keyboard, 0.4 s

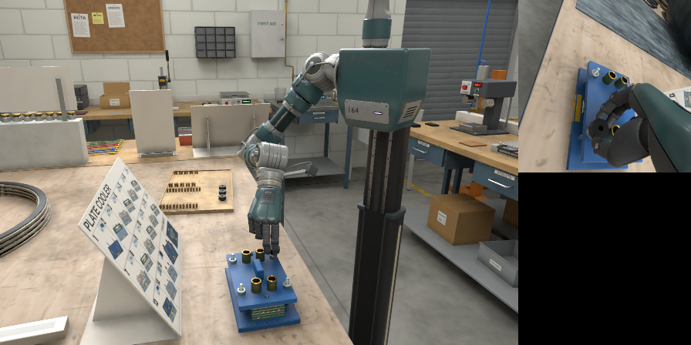R 30 455 790, 1 100 -3, -16 -2 -99, 21, tips 16 31 123, 24 68 125, 6 66 125, -10 40 60, -21 40 54. Base. Camera 545, 0 32 95, 100 0 0

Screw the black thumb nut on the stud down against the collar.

> a1 f1 q15 z5 thumb 0 -9 2 index 1 7 1 middle 0 6 1 ring 0 -1 1
